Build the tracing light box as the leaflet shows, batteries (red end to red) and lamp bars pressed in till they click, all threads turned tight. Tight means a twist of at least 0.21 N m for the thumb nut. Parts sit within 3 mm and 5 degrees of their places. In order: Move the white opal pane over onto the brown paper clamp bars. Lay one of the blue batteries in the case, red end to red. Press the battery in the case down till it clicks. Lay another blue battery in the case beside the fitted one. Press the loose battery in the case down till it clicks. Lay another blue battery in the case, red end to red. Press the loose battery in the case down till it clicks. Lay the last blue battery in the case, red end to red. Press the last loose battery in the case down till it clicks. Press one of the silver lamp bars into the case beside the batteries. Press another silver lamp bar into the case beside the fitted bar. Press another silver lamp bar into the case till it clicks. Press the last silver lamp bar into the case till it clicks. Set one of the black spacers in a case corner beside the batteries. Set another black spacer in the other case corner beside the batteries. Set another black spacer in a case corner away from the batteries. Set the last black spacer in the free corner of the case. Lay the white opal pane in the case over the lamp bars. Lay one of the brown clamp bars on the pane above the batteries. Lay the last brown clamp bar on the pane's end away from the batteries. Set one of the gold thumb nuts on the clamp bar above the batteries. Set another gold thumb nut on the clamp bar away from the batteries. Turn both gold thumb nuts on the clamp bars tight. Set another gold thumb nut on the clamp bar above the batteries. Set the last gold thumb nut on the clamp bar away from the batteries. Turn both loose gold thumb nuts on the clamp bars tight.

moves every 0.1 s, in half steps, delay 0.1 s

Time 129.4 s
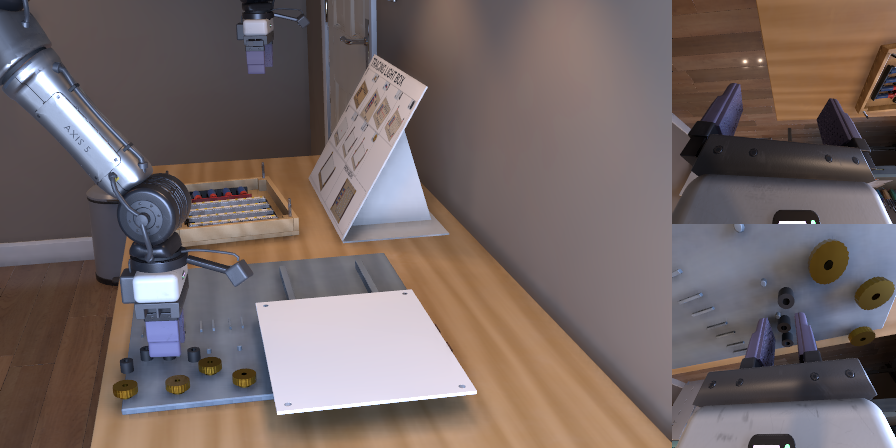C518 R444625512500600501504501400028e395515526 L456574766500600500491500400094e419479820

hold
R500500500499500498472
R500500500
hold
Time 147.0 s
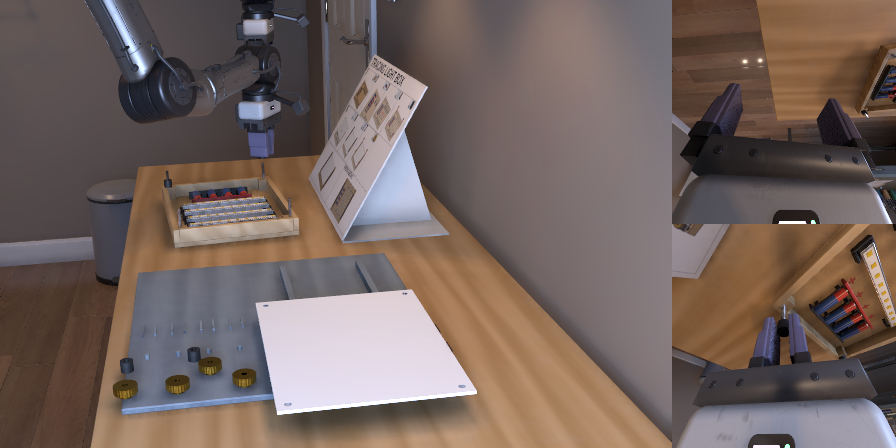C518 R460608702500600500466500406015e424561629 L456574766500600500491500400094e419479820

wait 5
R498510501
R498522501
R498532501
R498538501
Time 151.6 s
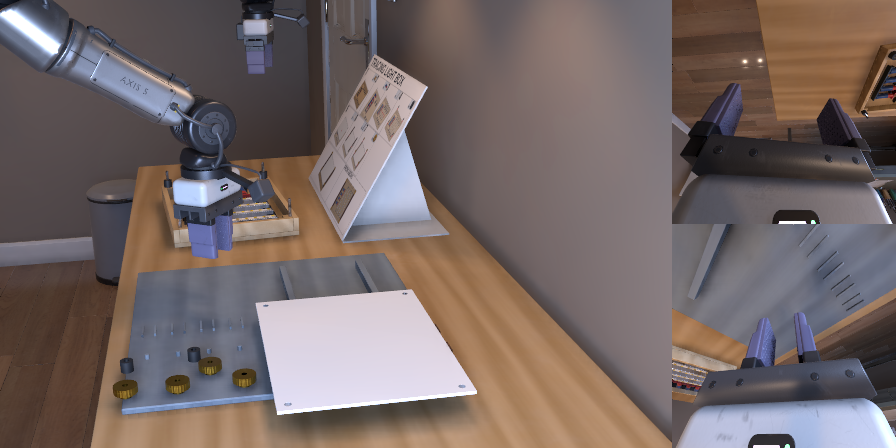C518 R454607550500600500456500410027e395510524 L456574766500600500491500400094e419479820

R498500386500502500500
R498500386498504501500
R497506390
R496516398500502500500
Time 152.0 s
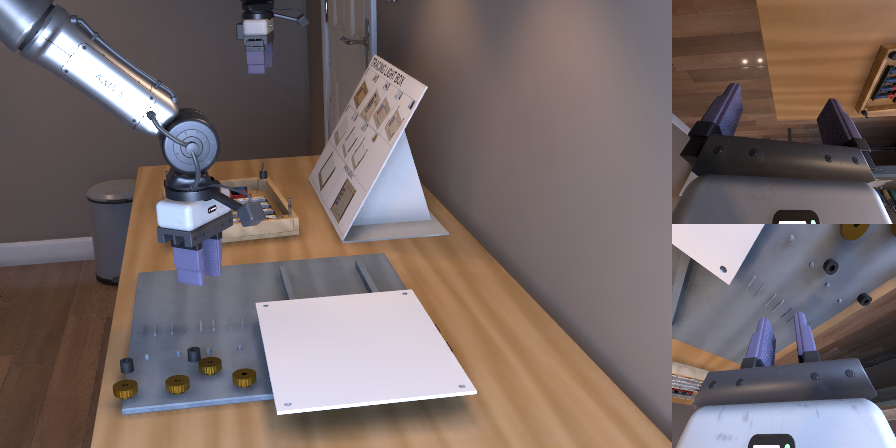C518 R453607526500600500454500411027e394504522 L456574766500600500491500400094e419479820

R497530428
R498540463
R500530490
hold
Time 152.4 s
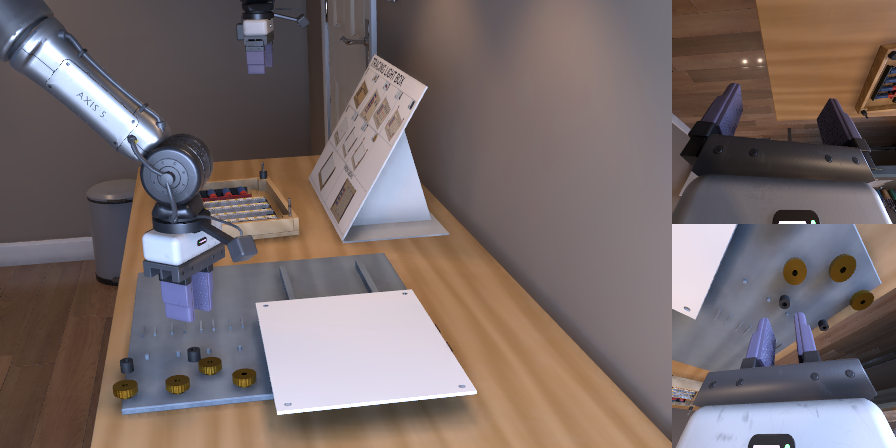C518 R452612510500600501453501412027e396508523 L456574766500600500491500400094e419479820

hold
hold
hold
hold
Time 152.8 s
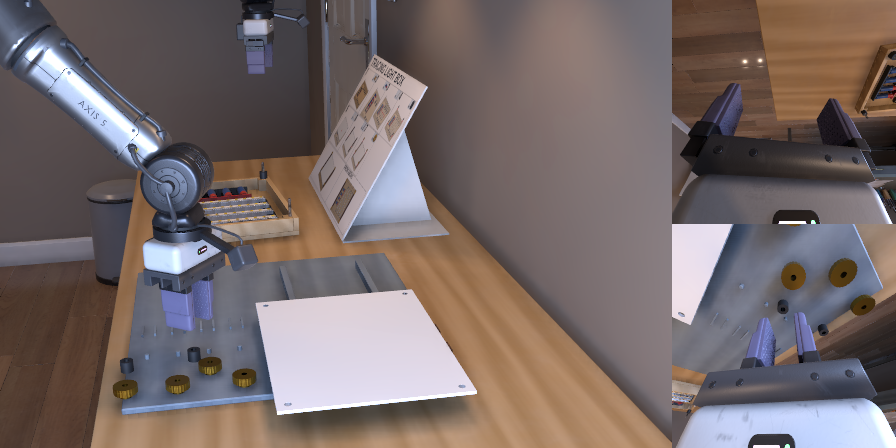C518 R452613510500600500454500411027e396510524 L456574766500600500491500400094e419479820

hold
R500514500
R501528502
R502538503
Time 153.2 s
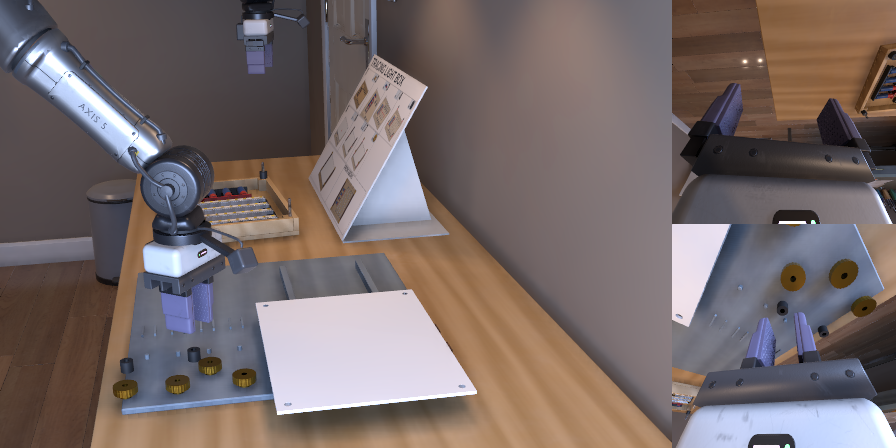C518 R452616510500600500454500411027e397512525 L456574766500600500491500400094e419479820

R503540500
R500538500
R501532502
R500518500
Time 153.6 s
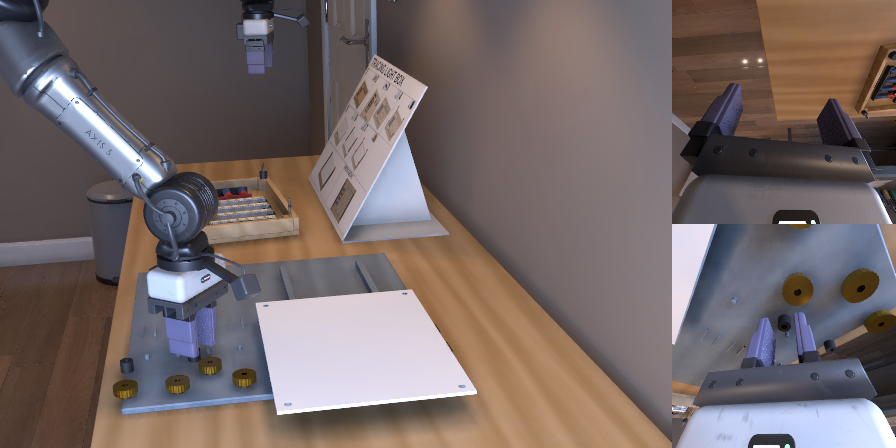C518 R453623510500600500454500411027e398518528 L456574766500600500491500400094e419479820

R500506500
hold
R500500500500500500473
hold
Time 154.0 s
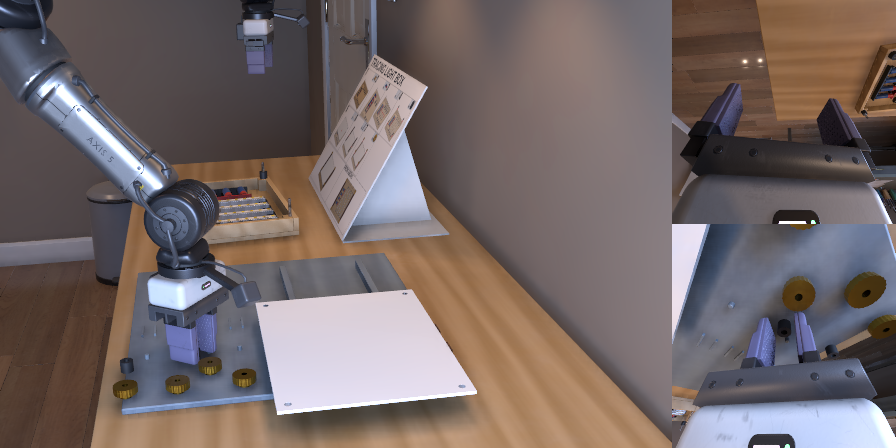C518 R453625510500600500454500411027e399520529 L456574766500600500491500400094e419479820

hold
hold
hold
hold
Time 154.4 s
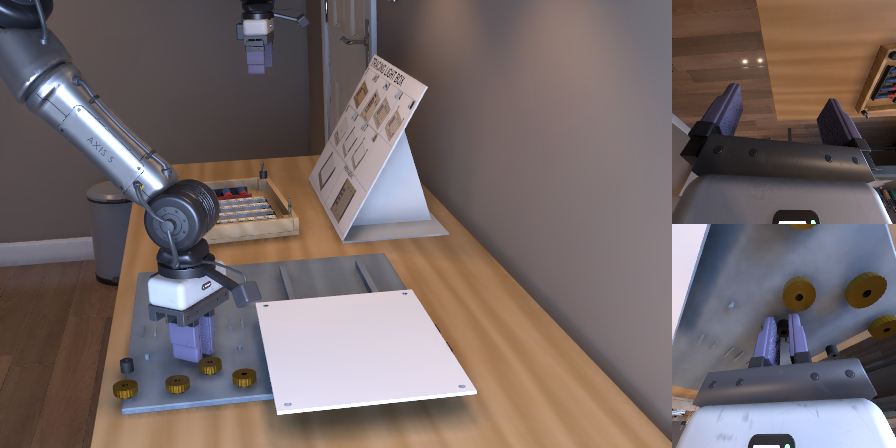C518 R453625510500600500454500411014e399520529 L456574766500600500491500400094e419479820

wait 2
R500478500
R498452501
R498422504
R496412521500500500500
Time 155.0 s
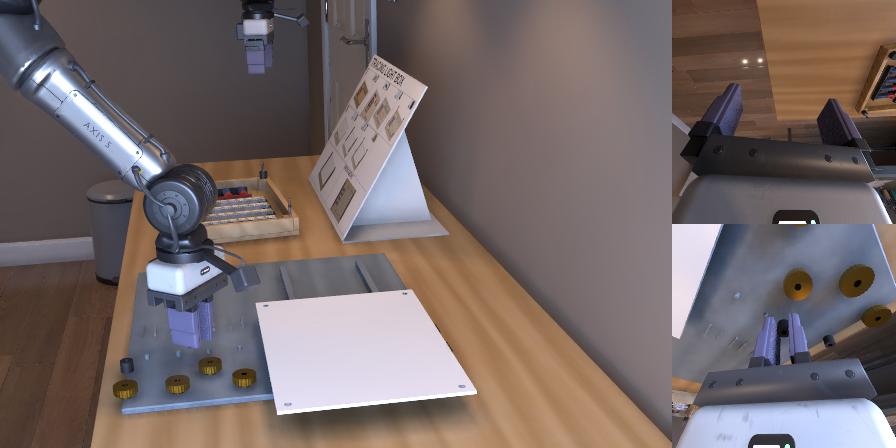C518 R453616511500600500454500411014e396512525 L456574766500600500491500400094e419479820

R488434556
R480468590
R475492612
R477500613
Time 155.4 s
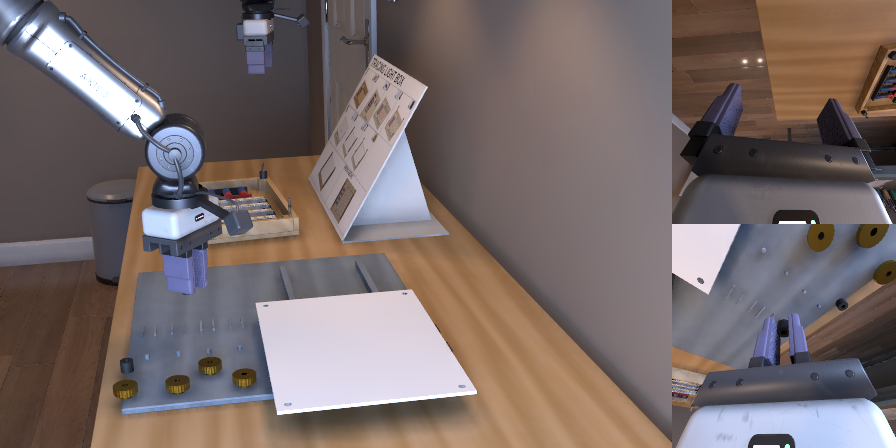C518 R449607527500600500454500411014e393501521 L456574766500600500491500400094e419479820

R478502610
R476502611
R475502612e499524508
R476502611
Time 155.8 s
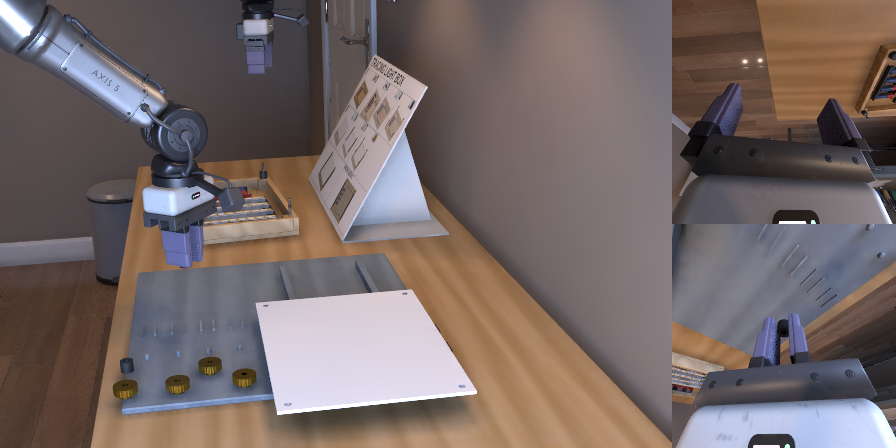C518 R445607548500600500454500411014e391504522 L456574766500600500491500400094e419479820

R479502609
R478502610
R476502611
R475502610
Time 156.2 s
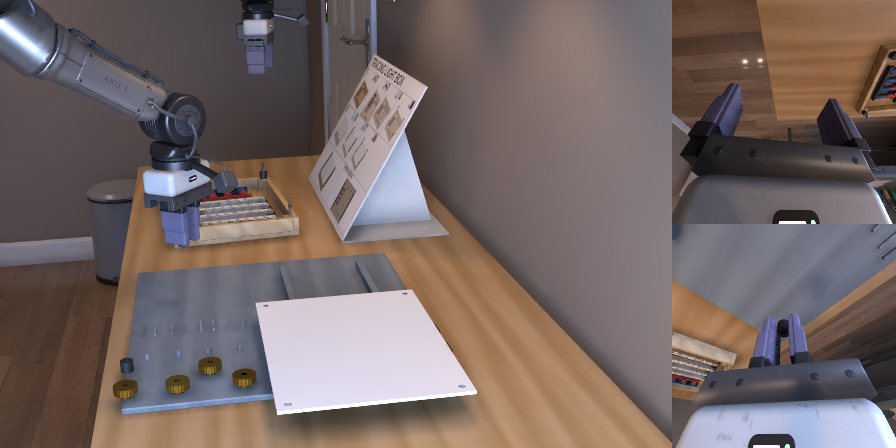C518 R441607571500600500453500411014e391512525 L456574766500600500491500400094e419479820

R475502610
R476500611
R476500611
R476502611e502576557
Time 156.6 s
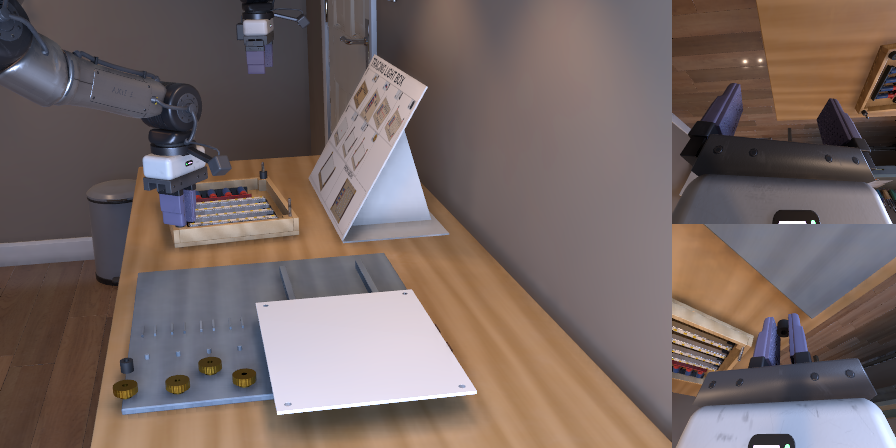C518 R436607595500600500453500411014e390527534 L456574766500600500491500400094e419479820

R478502610e504574563
R480500606
R480500590
R484502569
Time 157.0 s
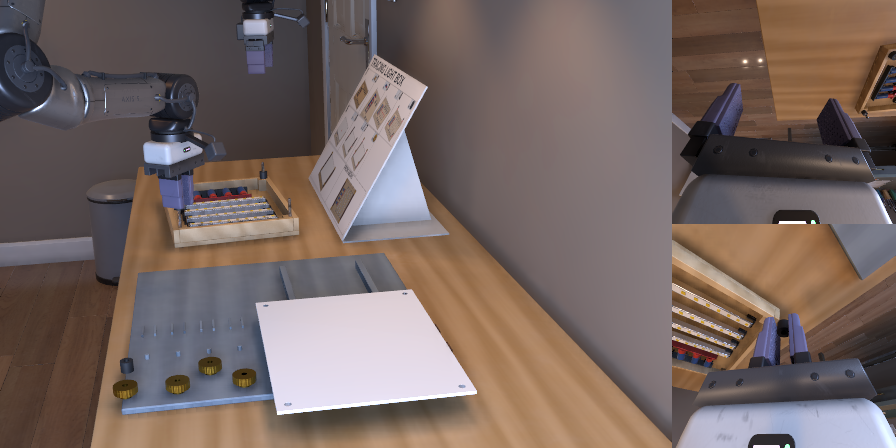C518 R430607620500600500454500411014e390545550 L456574766500600500491500400094e419480820

R492500537
R497500512
hold
hold
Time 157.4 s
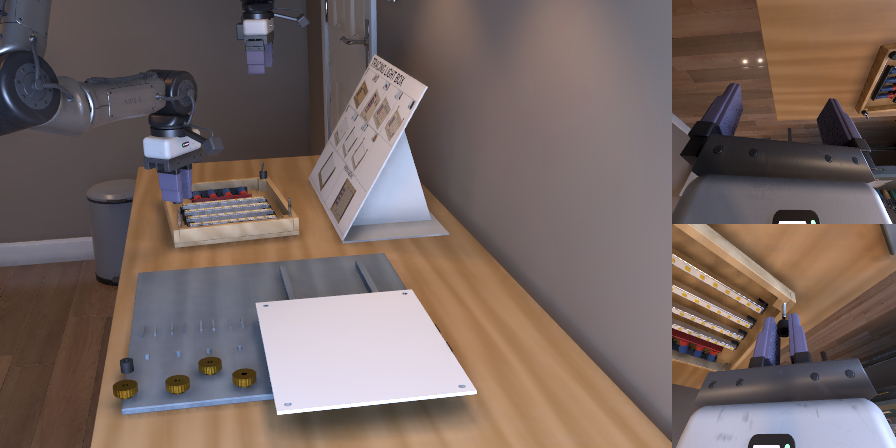C518 R429607624500600500454500411014e390549554 L456574766500600500491500400094e419480820

hold
hold
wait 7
R500512500
R500524500
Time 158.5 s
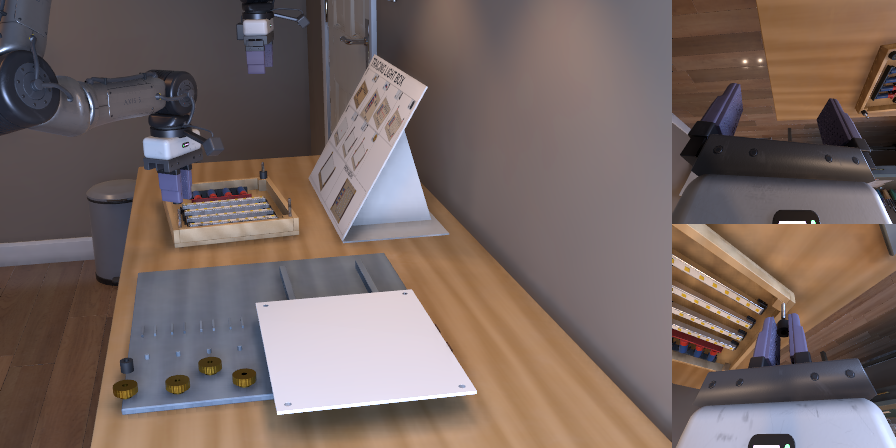C518 R430608624500600500454500411014e390548554 L456574766500600500491500400094e419479820

R500534500
R501538502
R500538500
R498532501500500500513
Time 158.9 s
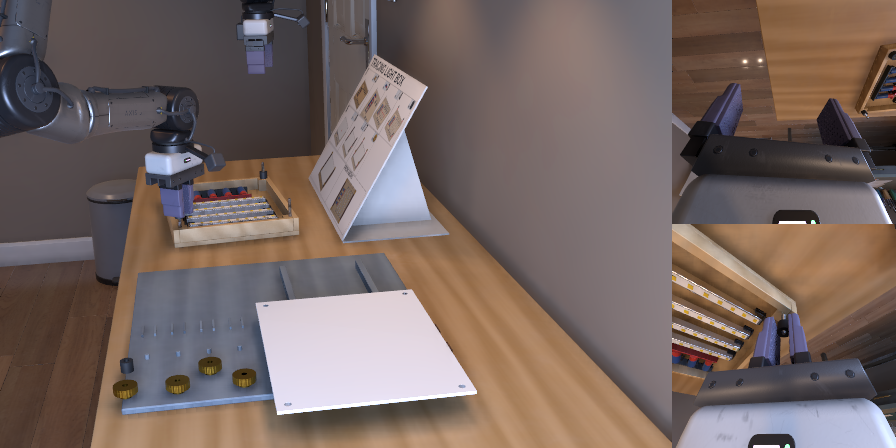C518 R430616624500600500453500411014e389550556 L456574766500600500491500400094e419480820

R500520500
hold
hold
R500500500
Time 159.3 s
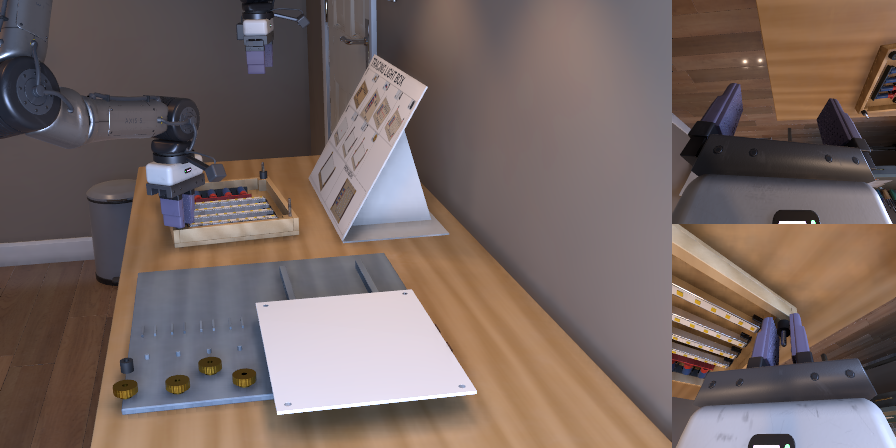C518 R430619624500600500453500411026e389551557 L456574766500600500491500400094e419480820

hold
hold
hold
R500476500e507492489
R499454493
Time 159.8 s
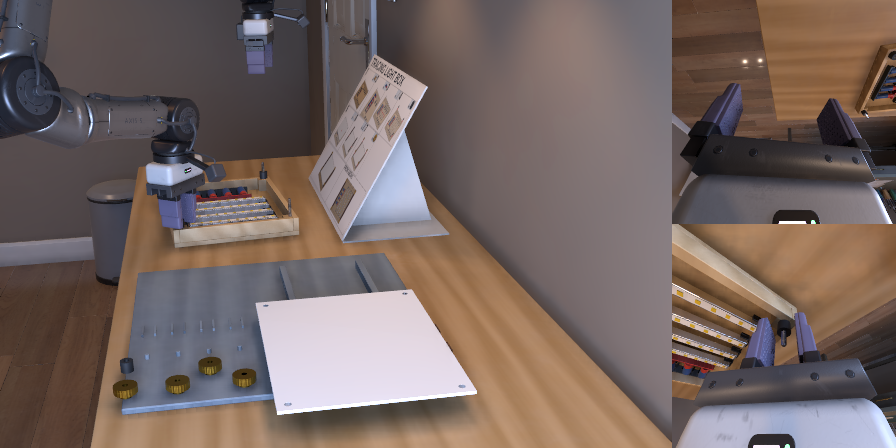C518 R429617624500600500453500412027e389550556 L456574766500600500491500400094e419479820

R503444465
R502448432
R504468402
R504488389
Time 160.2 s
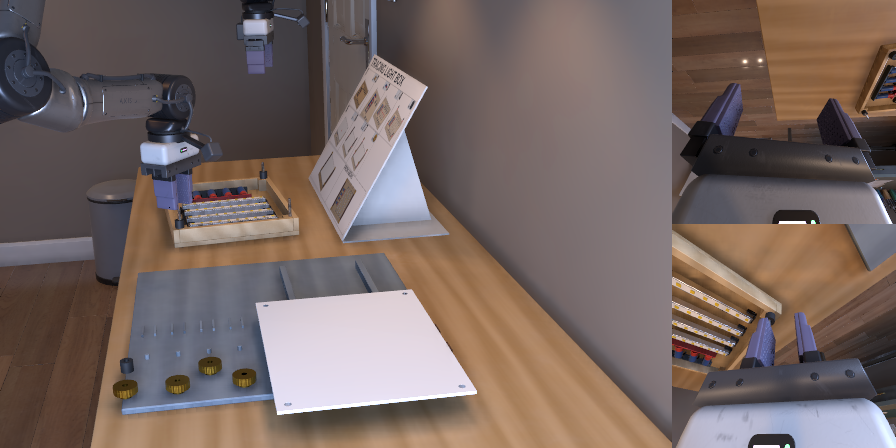C518 R430607612500600500453500412027e389540544 L456574766500600500491500400094e419479820

R504498384
R506500385
R504502384e503408439
R503500385
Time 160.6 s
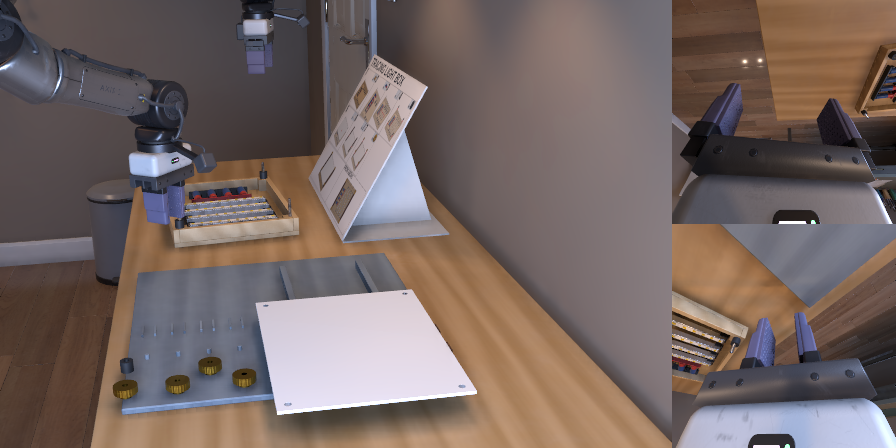C518 R430607587500600500454500411027e388521530 L456574766500600500491500400094e419479820

R504500384
R506500385
R504500384
R504500384
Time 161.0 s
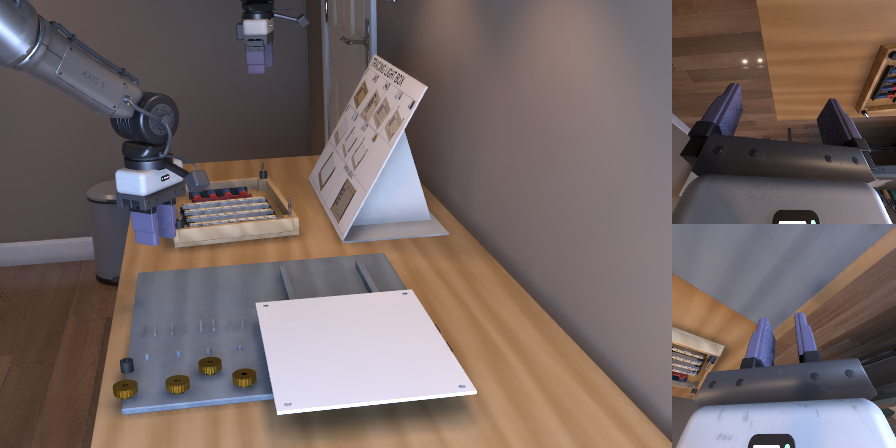C518 R431607563500600500453500411027e388504522 L456574766500600500491500400094e419479820

R503500385
R504500387
R504500384
R504500384
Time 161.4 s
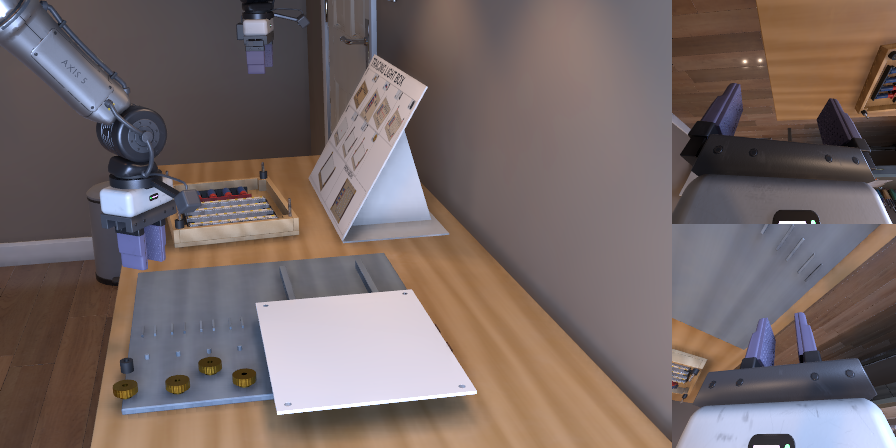C518 R432607538500600500453500412027e389493519 L456574766500600500491500400094e419479820

R503498385
R504500387
R504506387
R504516397
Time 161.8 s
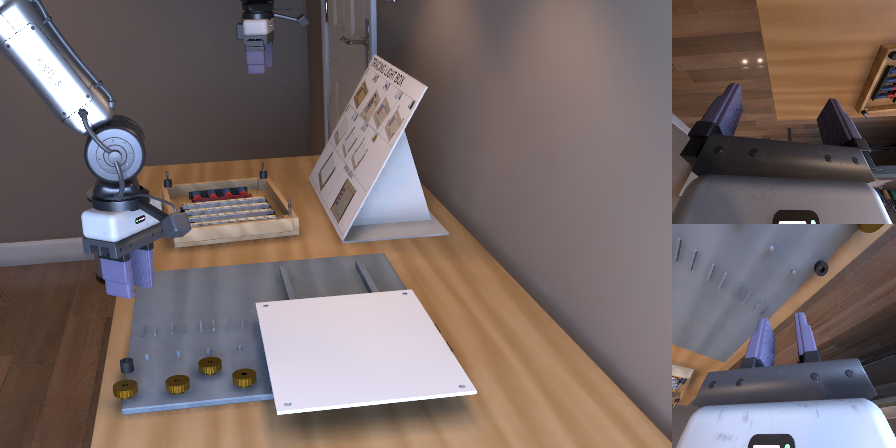C518 R433607514500600500453500412027e390491519 L456574766500600500491500400094e419479820

R502530429
R501540466
R498532491
hold
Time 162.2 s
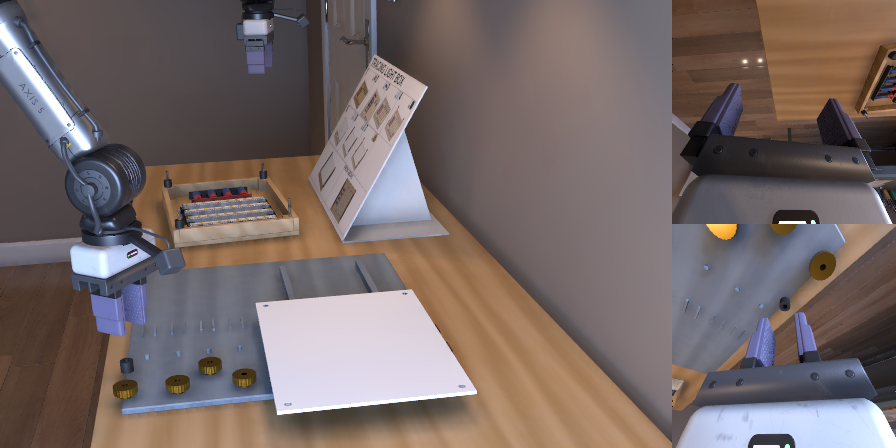C518 R433614504500600500453500412027e390499521 L456574766500600500491500400094e419479820

hold
hold
hold
hold
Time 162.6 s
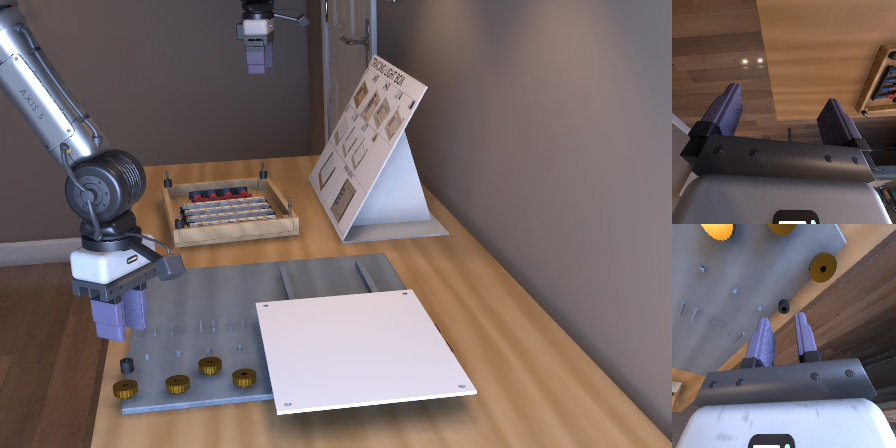C518 R433614504500600500453500412027e390500521 L456574766500600500491500400094e419479820

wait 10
R502500499
hold
R502500499
hold
hold
R500512500
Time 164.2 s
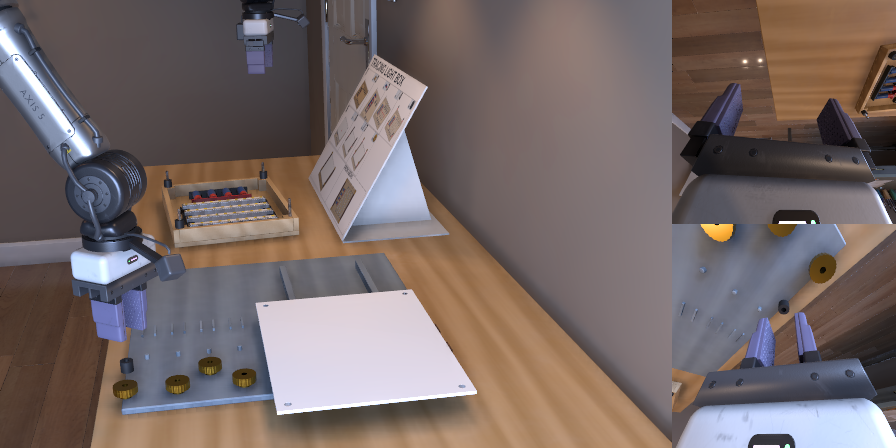C518 R433614503500600500453500411027e390500521 L456574766500600500491500400094e419479820

R502526499
R501538502
R502540499
R500538497
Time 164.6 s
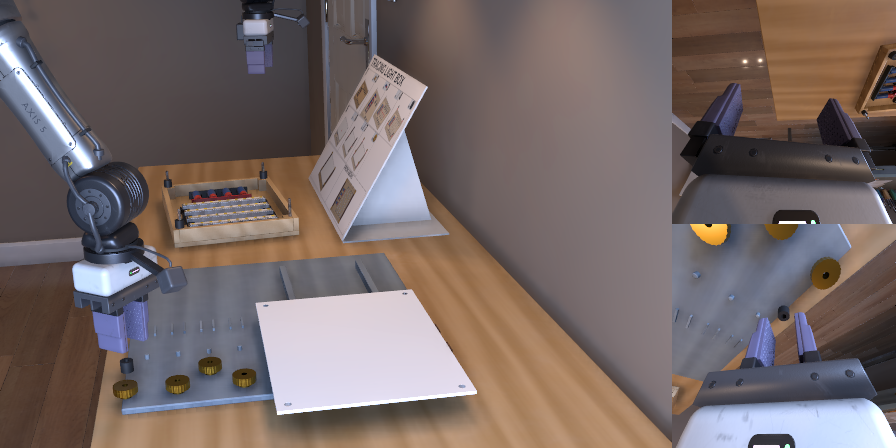C518 R433618503500600500453500412027e391505522 L456574766500600500491500400094e419479820

R502532499
R500518500
hold
hold
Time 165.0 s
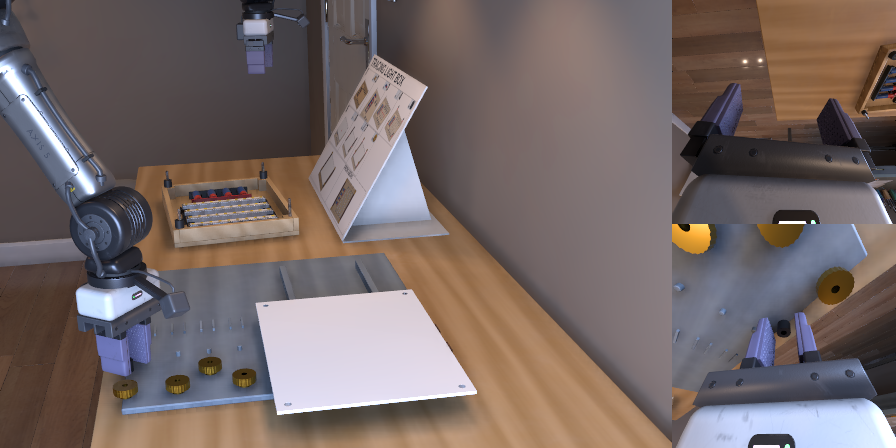C518 R433625503500600500453500412027e392512525 L456574766500600500491500400094e419479820

R500500500500500500473
hold
hold
hold
hold
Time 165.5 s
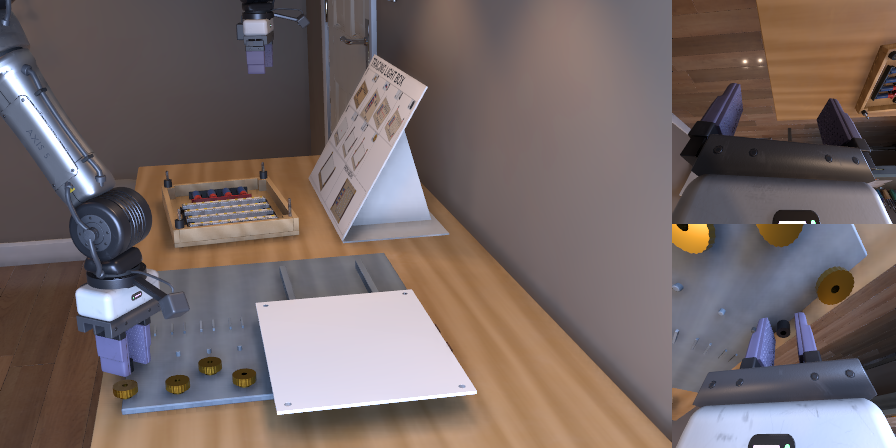C518 R433625503500600500453500412020e392512525 L456574766500600500491500400094e419479820

hold
hold
hold
R500478500
R501452502
